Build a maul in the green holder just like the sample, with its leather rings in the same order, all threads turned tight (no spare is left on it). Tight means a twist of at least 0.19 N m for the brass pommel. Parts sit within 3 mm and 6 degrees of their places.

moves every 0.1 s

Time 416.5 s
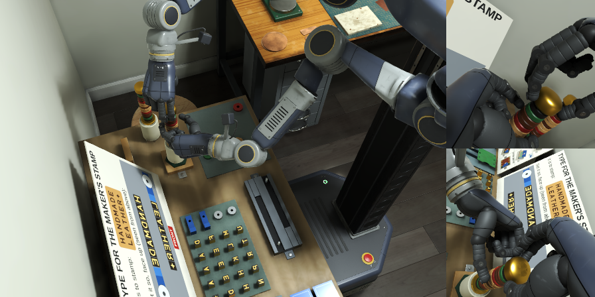C557 R465732431500600500494500400031t515522624i524569625m506569626r490541566l478539559e505681523 L466745430451526583586500550024t515481625i516427626m506456575r490460566l479461560e560690442

Rt500499500i500496500m500500499 Lt500496500i500505500
Ri500496500 Lt499495500i499506500
Rt500505499i500499500m500496499 Lt499495500i499506500
Rt501520495i499494498m500490497r500500498l501500498 Lt500495500i500503500
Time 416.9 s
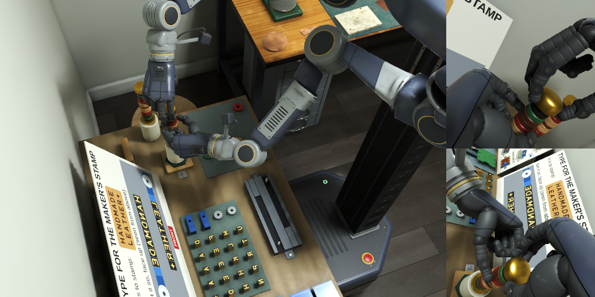C557 R465732431500600500494500400030t515523624i524567625m506569625r490541566l478539559e505681523 L466745430451526583586500550017t515476625i515432626m506456575r490460566l479461560e560690442

Rt502528492i498490497m500486496r500500497 Lt500495500i500500499
Rm500487495l501500497 Lt501489497i502514496m500500498r500500499l500500499
Rt502524493i499489497m499486495r500500497 Lt502477492i504527490m500500497r500500497l501500497
Rr500500497l501500497 Lt504467486i506537484m500500497
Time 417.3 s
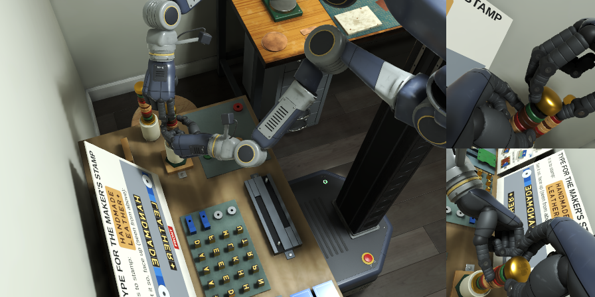C557 R465732431500600500494500400027t516525624i524566625m506568626r490540562l479539556e505681523 L466745430451526583586500550014t515473624i515433625m506456573r490460565l479461558e560690442

R501499499500501500500 Lm500500497r500500497l501499497
R501499499500512500500i498490497r500500497l500500498 L502500500m500500497r500500497l501500497
R501499500501525500500l500500498 Lm500500497r500500497
R501499500501532501500e504474508 L502500500m500500497r500500497l500500498
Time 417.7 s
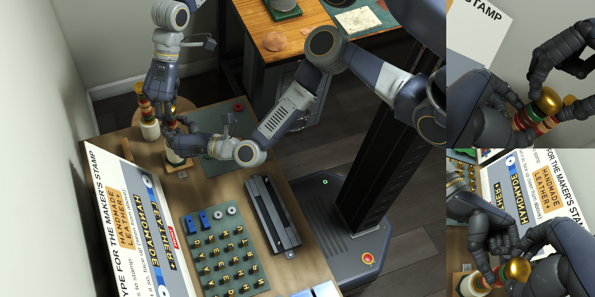C557 R465732431500600500469501405027t516525624i524566625m505568625r490540559l479539553e506678525 L466745430451526583586500550013t515472624i516433625m506456569r490460561l479461555e560690442

R501499500500534501500r500501498l500501498
R501499499500535500500e499482498 Lm500500497r500499497l500500498
R501500499500535500500e496503494
R501499499500532500500r499501499l500501499e494511492 Lm500500497l500499498
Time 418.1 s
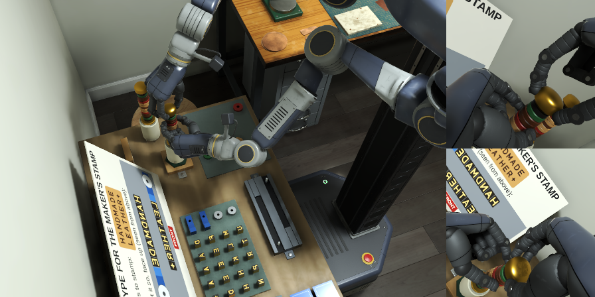C557 R465732431500600500427500432027t515525624i524566625m505568625r490541557l479540552e506671525 L466745430451526584586500550013t516472624i516433625m506456566r490460558l479460553e560690442

R501499500500526500500t502526492m500485494
R500499500500520500500t501525492m500486494r500501499l500501499 Lm500499498r499499499
R501499499500517500500t501524492r500501499
R502499499500516500500 Lm500499499r500499499l500499499
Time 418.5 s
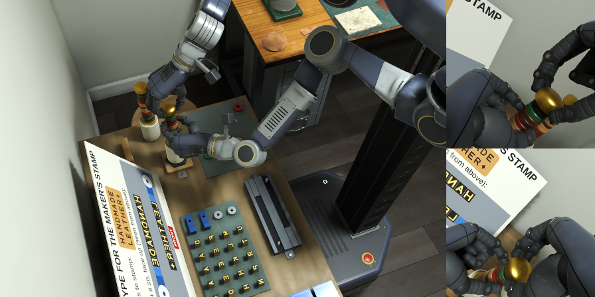C557 R465732431500600500410500457027t515525624i524566625m505568625r490542556l478541551e504673521 L466745430451526583586500550014t515473624i516433625m506455563r490459557l478459552e560690442

R501499500500516500500e494497489
R501499500501515500500
R501499500501515500500 Lr500499499
R501499499500516500500
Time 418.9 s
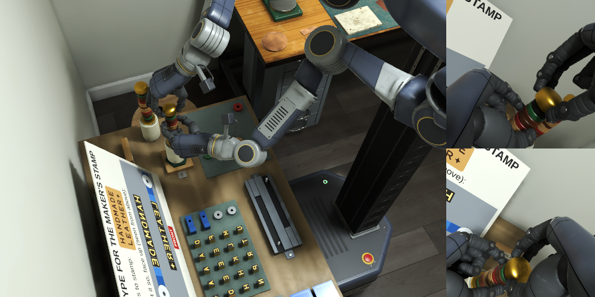C557 R465732431500600500402500479027t515525624i524566625m505568625r490542556l478541551e501672516 L466745430451526583586500550014t516473624i516433625m506455563r490458556l478458551e560690442

R501499499500516500500
R502499500501515500500
R502499500501515500500
R502499500500515500500t502526492m500485494r500501500e494499484
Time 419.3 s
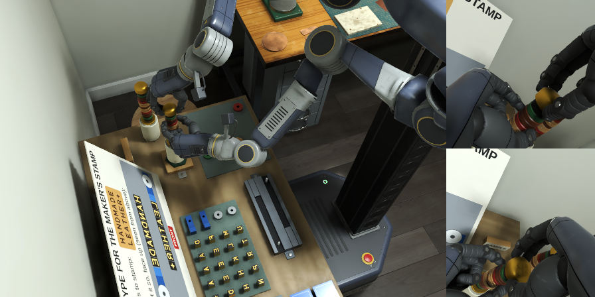C557 R465732431500600500400500502026t514525624i524566625m505568625r490542556l478541551e499673510 L466745430451526583586500550014t516473624i516434625m506455563r490458556l478458551e560690442

R501499500500515500500t503529490i498488496m500483493
R501499500500512500500t505532488i498487495m500481492
R502499500501507500500t506534487i498486496
R502499500i498487496
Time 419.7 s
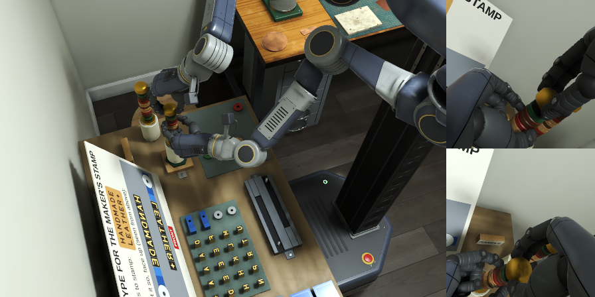C557 R465732431500600500401500516026t512525624i524564624m507568625r490543556l478541551e497673505 L466745430451526584586500550014t516473624i516434625m506455563r490458556l478458551e560689442

Rt507534487
R501499500500500500500
Rt504519495i498493498m499489496
Rt500502500i500499500m500499500
R502499500t500499500i500501500m500501500
Rt500498500i500503500m500502500
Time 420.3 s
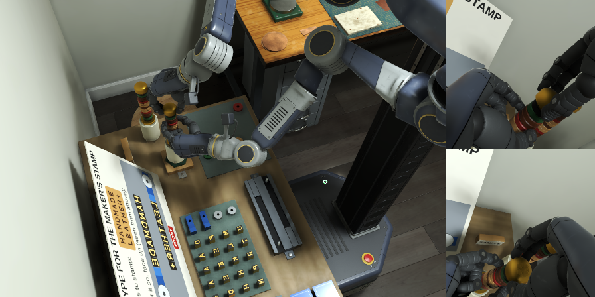C557 R465732431500600500401500516029t512523624i524565625m506570626r490543556l478541551e497673505 L466745430451526583586500550014t516473624i516434625m506455563r490458556l478458551e560689442

Rt500497500i500504500m500503500
Rt501494500i500507500m500507500r500499502l500499501
Rt502492500i500510500r500498503l500499503
Rt502495500i499507501r500497505l501498506
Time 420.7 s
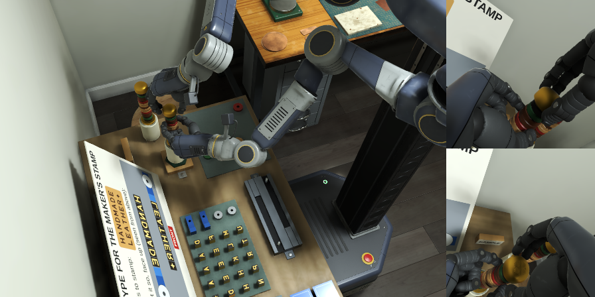C557 R465732431500600500401500517042t513518624i524573625m507576626r490542558l478541552e497673505 L466745430451526583586500551014t516473624i516434625m506455563r490458556l478458551e560689442

Rt502498500i499504500r500499506
Rt501501500r500500504
R502499499500495500500t501501500r500501503l500500502
R501499499500484500500r500500502l500500502
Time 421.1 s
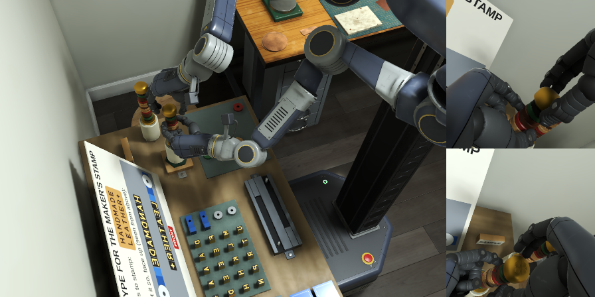C557 R465732431500600500401500514046t514516624i523577625m507577626r490541563l479539557e497673506 L466745430451526583586500551014t516473624i516434625m506455563r490458556l478458551e560689442

R501499500500472500500r500500502e510499526
R502499500500463500500l500500502
R502499500499461500500r500499501e515500533
R502499499499467500500
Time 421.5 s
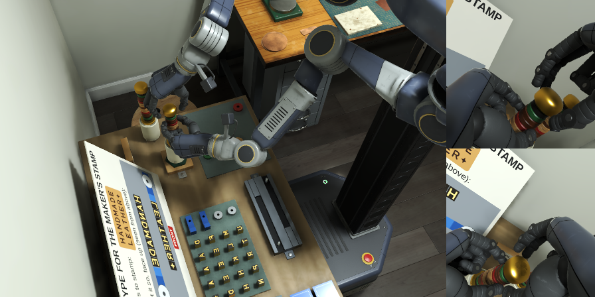C557 R465732431500600500406501465046t515516624i523577625m506577626r490541565l478539560e503673518 L466745430451526583586500550014t516473624i516434625m506455563r490458556l478458551e560689442

R501499499499478501500t500505500i500496500m500494499
R501499499499490501500
R501499499500497500500t500505500i500496500m500495500
Rt500504500i500496500m500496500
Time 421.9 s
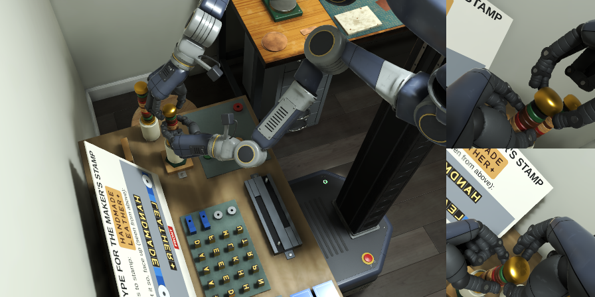C557 R465732431500600500416500446037t515521624i523574625m506572625r490540566l478539560e505673522 L466745430451526583586500550014t516473624i516434625m506455563r490458556l478458551e560689442

Rt500504500i500496500m500496500
Rt500504500i500496500m500495500
Rt500499500i500496500m500498500
Ri500496500m500501500
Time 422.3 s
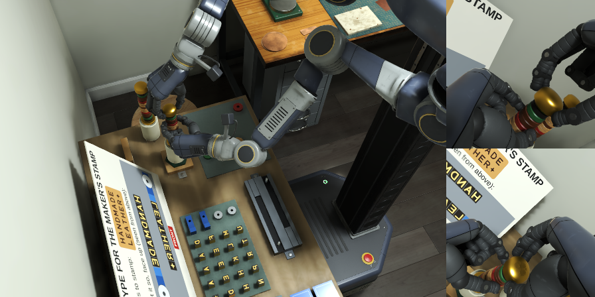C557 R465732431500600500416500446031t515522625i523569625m506569626r490540566l478539560e505673522 L466745430451526583586500550014t516473624i516434625m506455563r490458556l478458551e560689442

hold
Rt501507499i500499500m500497499
Rt502518496i499494498m499491497r500501498l501500498
Rt502519496i499493498m499490497r500500497
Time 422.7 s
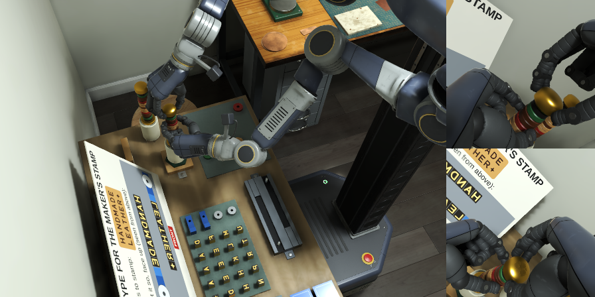C557 R465732431500600500416500446028t515524624i524567625m506568625r490540565l479539559e505673522 L466745430451526583586500550014t516473624i516434625m506455563r490458556l478458551e560689442

R502499500500503500500t501519495i499491498m500490497r500500497l501500497
R502499500500509500500t502522494i499490497m500489496r500500497e497498495
R501499499500513500500t503525492i498488496m500487495r500500497l501500497
R501499499500514500500t504529490i498487496m499485494r500500497
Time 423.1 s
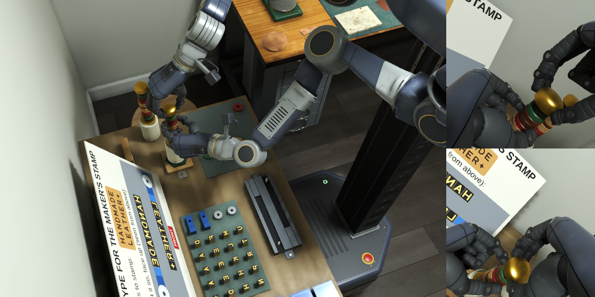C557 R465732431500600500409500458027t512525624i524566625m507568625r490540561l479539555e504673520 L466745430451526583586500550014t516473624i516434625m506455563r490458556l478458551e560689442

R501499499500515500500t507532488i498486495m499483493r500500497l500500498
R501499500500515500500t508533488i498485496r500500497l500500498
R501499500501515500500t509533488m499482493l500500498e493496486 L502500499
R501499500501515500500i497486495r500501498l500501498
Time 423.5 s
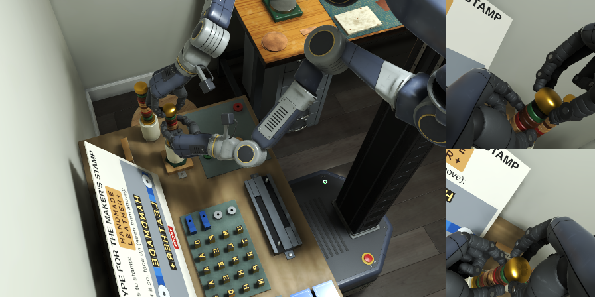C557 R465732431500600500402500479026t510525624i525565625m506568625r491540558l479539553e501672516 L466745430451526583586500550014t516473624i516434625m506455563r490458556l478458551e560689442

R501499500500515500500t511533487i497486495
R501499500500516500500
R501499500501516500500t511533487m499482492r499501499l500501499
R501499500501515500500
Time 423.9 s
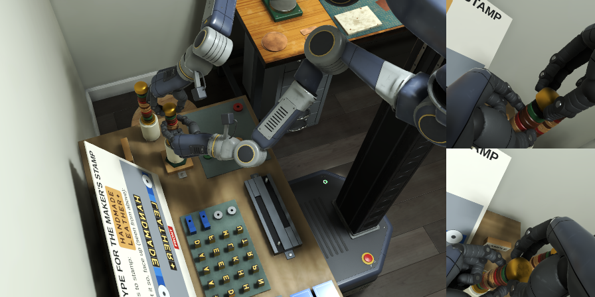C557 R465732431500600500400500501025t512526624i524564624m506569625r490541557l478541552e499673510 L466745430451526584586500550014t516473624i516434625m506455563r490458556l478458551e560689442

R501499500500512500500
R502499501500507500500m499480492r500502499l500501499
hold
hold
Rt509526492i498490497m499484494
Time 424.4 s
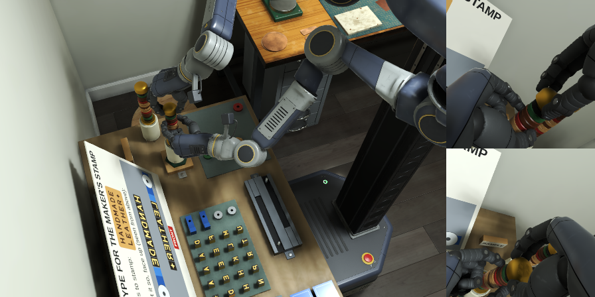C557 R465732431500600500400500509026t512526624i524564624m507569625r490543556l478542551e498674507 L466745431452526584587500550014t516473624i516434625m506455563r490458556l478458551e560689442

Rt504510498i499496499m500494498
Rt500499500i500501500m500501500
Rt500498500i500502500m500502500r500499500
Rt500498500i500503500m499503500
Rt500497500i500503500m500504500
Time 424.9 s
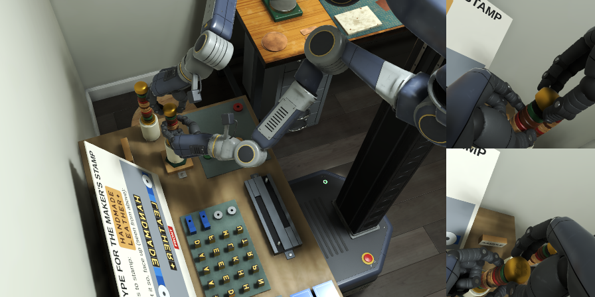C557 R465732431500600500400500510032t512522624i524568625m507572626r490542556l478542551e498674507 L466745430451526583586500550014t516473624i516434625m506455563r490458556l478458551e560689442

Rt501491500i500510500m500508500r500499504l500498504
Rt502493500i499512500m500505500l500499503
Rt502496500i499507500r500499507l501498506
Rt502500500l501499503
